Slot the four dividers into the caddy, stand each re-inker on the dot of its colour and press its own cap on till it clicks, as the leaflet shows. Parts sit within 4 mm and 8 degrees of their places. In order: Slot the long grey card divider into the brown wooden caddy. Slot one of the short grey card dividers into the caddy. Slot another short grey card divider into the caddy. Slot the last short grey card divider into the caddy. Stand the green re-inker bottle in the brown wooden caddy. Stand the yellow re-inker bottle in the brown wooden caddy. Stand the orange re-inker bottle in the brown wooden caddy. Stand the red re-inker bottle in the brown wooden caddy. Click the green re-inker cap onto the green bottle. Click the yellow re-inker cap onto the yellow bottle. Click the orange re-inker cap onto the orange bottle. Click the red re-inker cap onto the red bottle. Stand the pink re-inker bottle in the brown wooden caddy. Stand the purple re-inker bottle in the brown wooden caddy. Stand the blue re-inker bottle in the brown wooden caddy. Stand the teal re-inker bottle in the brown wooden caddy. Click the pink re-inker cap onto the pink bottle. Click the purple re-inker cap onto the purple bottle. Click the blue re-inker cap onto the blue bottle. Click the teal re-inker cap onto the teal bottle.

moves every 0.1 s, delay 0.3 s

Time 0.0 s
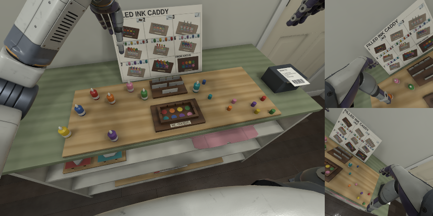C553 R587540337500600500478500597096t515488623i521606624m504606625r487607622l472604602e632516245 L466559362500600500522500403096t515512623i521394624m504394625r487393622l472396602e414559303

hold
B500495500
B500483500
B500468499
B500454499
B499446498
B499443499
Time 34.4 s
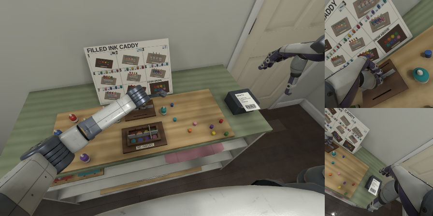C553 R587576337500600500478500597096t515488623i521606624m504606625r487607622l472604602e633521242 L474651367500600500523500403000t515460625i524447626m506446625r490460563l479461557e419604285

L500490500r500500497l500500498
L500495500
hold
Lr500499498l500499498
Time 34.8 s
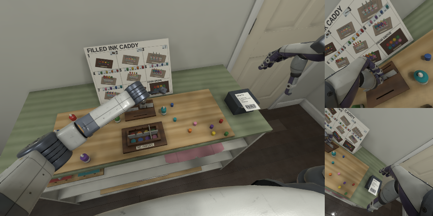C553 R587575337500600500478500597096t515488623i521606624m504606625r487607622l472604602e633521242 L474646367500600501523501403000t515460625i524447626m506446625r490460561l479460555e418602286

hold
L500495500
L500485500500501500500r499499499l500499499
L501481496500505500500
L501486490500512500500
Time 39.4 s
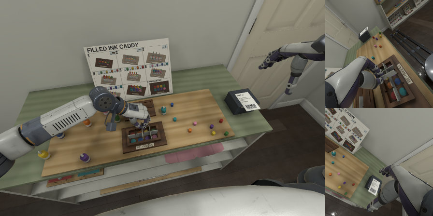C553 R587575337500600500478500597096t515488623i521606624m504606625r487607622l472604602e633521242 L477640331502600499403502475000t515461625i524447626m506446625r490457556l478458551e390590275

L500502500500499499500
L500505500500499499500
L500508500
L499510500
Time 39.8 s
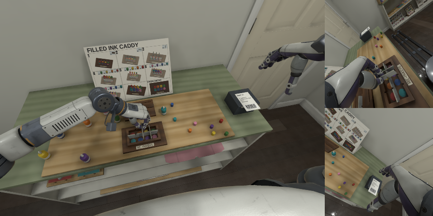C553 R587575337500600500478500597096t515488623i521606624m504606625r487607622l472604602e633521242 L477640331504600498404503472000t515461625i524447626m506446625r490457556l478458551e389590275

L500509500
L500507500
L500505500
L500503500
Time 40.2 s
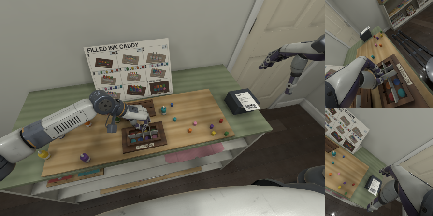C553 R587575337500600500478500597096t515488623i521606624m504606625r487607622l472604602e633521242 L477643331505600498404504472000t515461625i524447626m506446625r490457556l478458551e390592274

hold
hold
Lt501490497m500503499
hold
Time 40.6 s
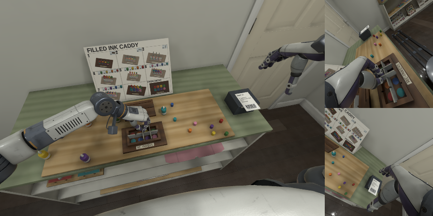C553 R587575337500600500478500597096t515488623i521606624m504606625r487607622l472604602e633521242 L477645331505600498404504472000t515461625i524447626m506446625r490457556l478458551e390593274

hold
L500504500
L500507500
L500509500
L500508500t501493498i499505498m499503499
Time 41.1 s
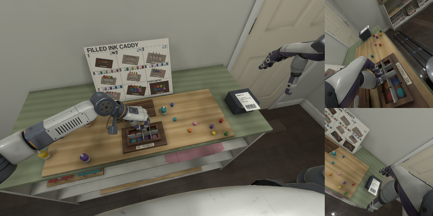C553 R587575337500600500478500597096t515488623i521606624m504606625r487607622l472604602e633521242 L477645331505600498404504472000t515460625i524447626m507446625r490457556l478458551e390593274

Lt500498499i500502499m500501499
L500502500t500501500i500499500m500499500
Lt500503500i500496500m500496500
Lt500505500i500494500m500494500
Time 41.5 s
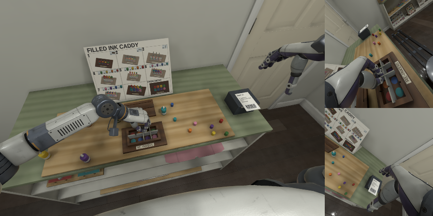C553 R587575337500600500478500597096t515488623i521606624m504606625r487607622l472604602e633521242 L477648331505600498404504472000t515461625i524448626m506446625r490457556l478458551e391594273

Li500493500r500502504l501502502
Lt500502500i500496500m500498500r500501504l500501503
Li500499500r500502507l501502506
Lm500499501
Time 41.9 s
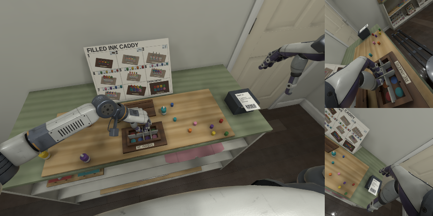C553 R587575337500600500478500597096t515488623i521606624m504606625r487607622l472604602e633521241 L477649331505600498404504472007t514465625i524443626m506442625r490457556l478458551e391594273

Lr500500504l500501502
Lr500500502l500500502
Lm500498501r500500502
L500498500
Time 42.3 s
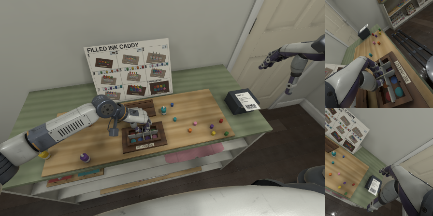C553 R587575337500600500478500597096t515488623i521606624m504606625r487607622l472604602e633521242 L477648331505600498404504472010t514466625i524441626m506442625r490460563l479460557e391594273

L500490500r500500501l500500501
L500481501500498500500t501505500i500495500m500493501
L497477506500493500500m500494500e493487503
L493479510500487500500m500496500e492487501
L490487513500483501500e493492498
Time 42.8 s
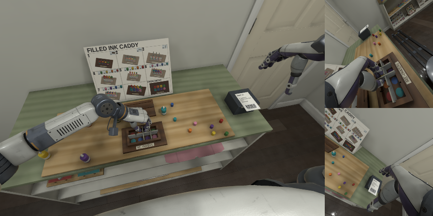C553 R587575337500600500478500597096t515488623i521606624m504606625r487607622l472604602e633521242 L477646331505600498404504471011t514466625i524441626m506440626r490459565l478461559e390594273

L490496513500481501500
L491501514500480501500
L491501514500481500500m500501499
L491501514500481501500
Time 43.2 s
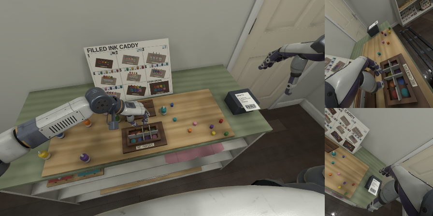C553 R587575337500600500478500597096t515488623i521606624m504606625r487607622l472604602e633521242 L474639335504600499411503454020t515471625i524436626m506435626r490459566l478461559e388590273

L490501514501481501500
L491501514501481501500
L490501514500481501500
L491501514500481501500
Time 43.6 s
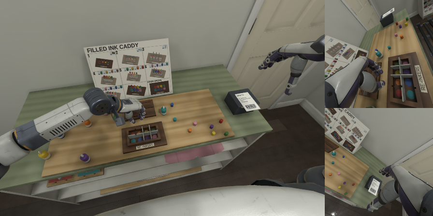C553 R587575337500600500478500597096t515488623i521606624m504606625r487607622l472604602e633521242 L470640341504600500427502432020t515471625i524436626m506436625r490459566l478461559e387591272

L491501514500480501500
L491501514500480501500
L490501514500481501500
L490502514500481501500
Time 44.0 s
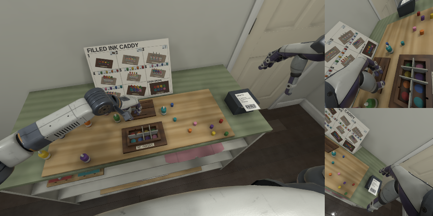C553 R587575337500600500478500597096t515488623i521606624m504606625r487607622l472604602e633521242 L466640346503600501447502415020t515471625i524436626m506436625r490459566l478461559e389593272

L491502514500481501500
L491501514500481501500
L491501514500481501500e510502508
L490501514500480501500
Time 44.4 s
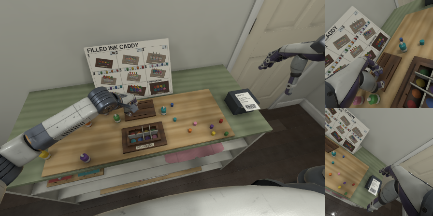C553 R587575337500600500478500597096t515488623i521606624m504606625r487607622l472604602e633521242 L462641352502600501472501404020t515471625i524436626m506436625r490459566l478461559e392596272

L491501514500481501500
L491502514499481501500
L491504513499482501500
L493509510500486500500
